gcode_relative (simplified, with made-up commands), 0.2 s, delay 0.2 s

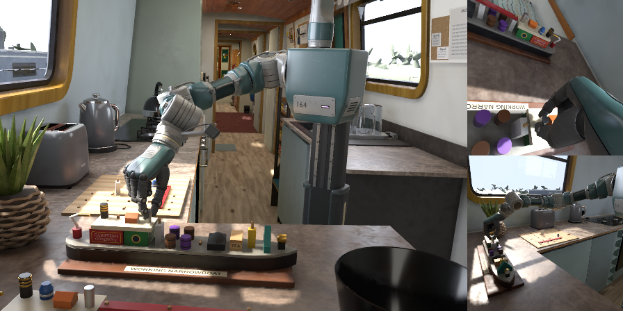R 705 -58 116, 7 1 -100, 100 1 7, 0, tips 15 36 124, 17 57 125, 6 45 63, -10 43 56, -22 42 51. Base. Camera 1281 546 419, -80 -56 -21, -57 82 4

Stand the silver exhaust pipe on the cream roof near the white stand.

G91 G1 X0.8 Y0.5 Z0.5 A0.0 B0.0 C0.0 S0.0
M100 (thumb) 0.0 -1.8 0.5
M100 (index) -0.5 2.1 1.2
M100 (base) -0.1 0.0 0.1
